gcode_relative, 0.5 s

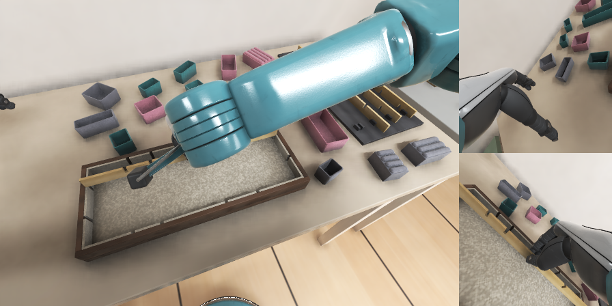R 453 82 56, 8 3 -100, 91 40 8, 0, tips 16 39 124, 20 53 125, 5 53 125. L 456 427 125, 0 0 -100, -100 0 0, 96, tips 15 12 123, 21 -106 124, 4 -106 125. Base. Head 0 54. Camera 202 0 394, 59 0 -81, 0 -100 0

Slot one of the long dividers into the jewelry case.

T1 G91 G1 X0.7 Y1.5 Z-2.1 A0.0 B0.0 C-0.5 S0.3
T1 M100 (thumb) -1.4 -0.9 -0.2
